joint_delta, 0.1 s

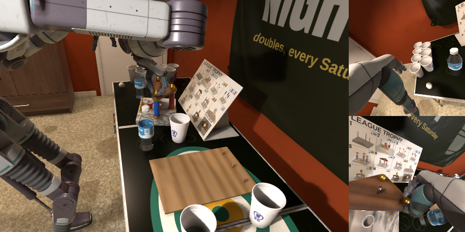R joints 109 10 -109 116 56 -105 146, 539 97 182, 1 1 -100, 80 -60 0, 17, tips 20 39 153, 33 76 153, 9 76 153. L joints -15 31 62 143 48 -90 22, 314 581 284, 2 2 -100, -87 -50 -3, 119, tips 21 14 152, 30 -130 154, 6 -130 154. Torso joints 476. Base. Camera 333 -846 624, 26 81 -52, 96 -28 5

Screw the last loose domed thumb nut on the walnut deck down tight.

R492452516406665439729485t502512497i499496499m500496499 L499498498499499502498500 T501 B500500500
